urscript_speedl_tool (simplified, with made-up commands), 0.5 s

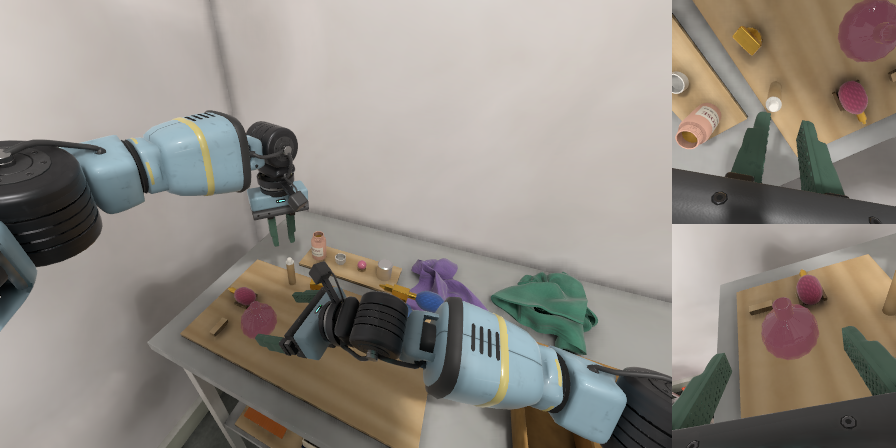R -99 426 315, -77 49 42, 48 0 88, 96. L -116 362 473, -1 100 0, -92 -1 -39, 24. Base. Camera 528, 0 57 82, 100 0 0

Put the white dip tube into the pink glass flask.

right: speedl(in_tool([-0.033, 0.000, 0.035, -0.03, 0.00, 0.01]), a=5)
right: rq_move(32)
left: speedl(in_tool([-0.013, -0.015, 0.032, 0.00, 0.01, -0.06]), a=5)
left: rq_move(199)
set_base([0.000, 0.000, 0.000])
